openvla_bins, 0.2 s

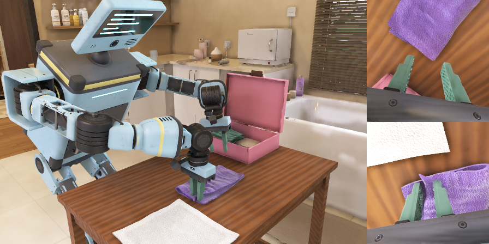R 45 241 1019, -1 94 34, -69 -25 68, 18. L 135 102 1188, 15 97 20, -92 6 39, 43. Base. Camera 1287, -3 -95 -31

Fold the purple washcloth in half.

126 127 131 128 128 128 21 128 128 128 128 128 128 100 128 128 128
